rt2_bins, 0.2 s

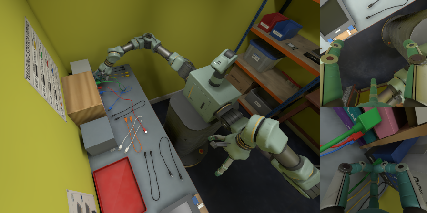R 577 -536 889, 60 -4 -80, 32 -90 29, 0, tips 0 -8 134, 6 3 130, -7 6 134. L 268 334 1126, 0 0 -100, 0 -100 0, 142, tips 0 82 147, 71 -41 147, -71 -41 147. Base. Camera 629 329 1714, -34 -45 -82, -87 49 9

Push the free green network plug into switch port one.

0 130 128 128 128 128 128 255 128 128 128 128 128 128 128 128 128 128 128 128 128 128 128 0 128 128 128 128 128 128 128 128 128 128 128 128
